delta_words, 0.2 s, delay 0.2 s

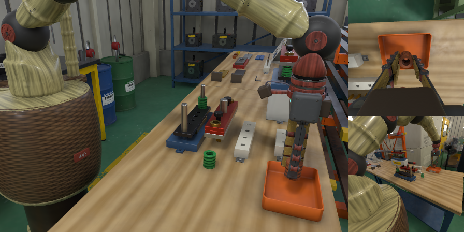R 264 348 531, 0 100 0, -35 0 -94, 33. Base. Camera 430, -1 39 92, 100 1 0

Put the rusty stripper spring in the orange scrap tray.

R right 2 down 32 near 1 tipaway 0 close 11 B500500500
